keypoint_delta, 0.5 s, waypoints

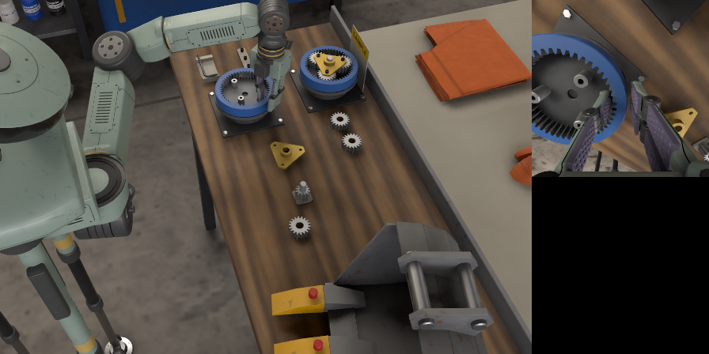R 2 1102 1115, -6 100 -4, 84 2 -54, 27. Base. Camera 1181, 0 79 62, 100 0 0

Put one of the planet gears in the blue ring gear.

R521469484487496527510503523 B500500500
